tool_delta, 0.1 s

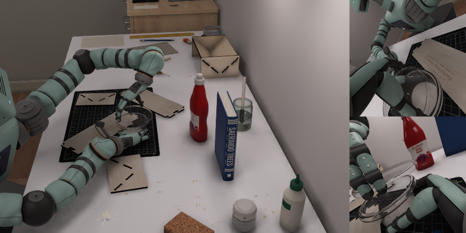R -155 820 1249, -2 31 95, 100 0 2, 80, tips 13 -10 103, 18 84 106, 3 80 105. L -166 755 1275, -8 100 3, 62 2 78, 81, tips 13 21 97, 18 -97 99, 4 -101 99. Camera 847, -1 52 85, 100 1 0

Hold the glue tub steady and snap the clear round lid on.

R500500500500500500485t500503501i500498501m500497500 L514504508500500507500t500493503i499506503m500507502
